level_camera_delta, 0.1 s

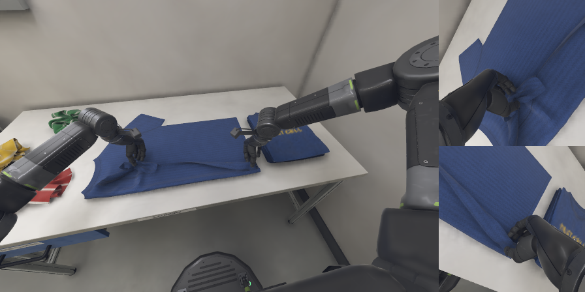R 134 525 383, 8 92 -39, -19 40 90, 25, tips 15 29 124, 21 68 126, 4 71 127, -13 71 123, -30 71 111. L -324 516 381, -8 94 -34, -20 -35 -92, 24, tips 16 -28 124, 21 -67 126, 4 -67 126, -14 -73 124, -30 -72 111. Base. Head -12 45. Camera 1364, 1 74 67, 100 -1 0

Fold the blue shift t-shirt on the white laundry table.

R500500500500500500524t500485500i499510499m500507498r500506500l501509499 L500500500500500500525t499513500i500489499m500489500r502495498l502492499 B500500500
